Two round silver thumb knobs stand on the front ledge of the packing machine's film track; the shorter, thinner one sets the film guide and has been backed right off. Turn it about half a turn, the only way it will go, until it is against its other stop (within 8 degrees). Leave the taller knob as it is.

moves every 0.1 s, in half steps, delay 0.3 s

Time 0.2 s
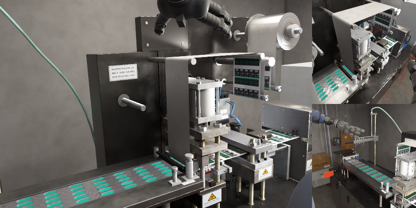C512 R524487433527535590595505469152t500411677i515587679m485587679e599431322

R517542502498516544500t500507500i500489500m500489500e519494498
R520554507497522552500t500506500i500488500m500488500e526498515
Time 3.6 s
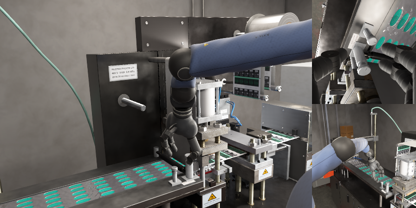C512 R517591475498593537427474563055t500461677i515538678m485538678e619492406

hold
hold
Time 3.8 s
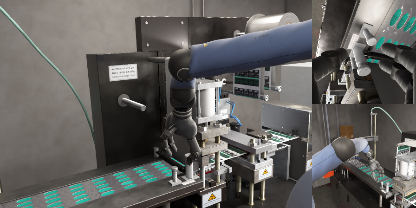C512 R517591475498593537427473563055t500461677i515538678m485538678e619493406

R499496496
R498494494
hold
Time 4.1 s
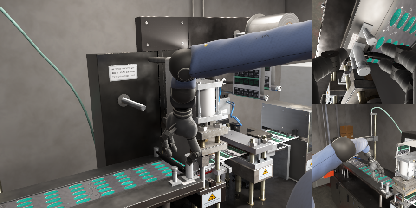C512 R517591475498593537427473563055t500461677i515538678m485538678e619493406

hold
hold
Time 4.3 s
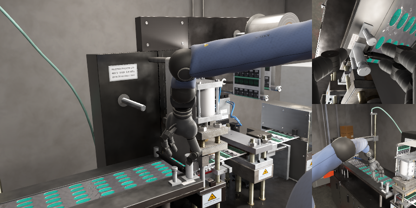C512 R517591475498593537427473563055t500461677i515538678m485538678e619492406

hold
Re508528517
R500498497e512544526
Re510550527
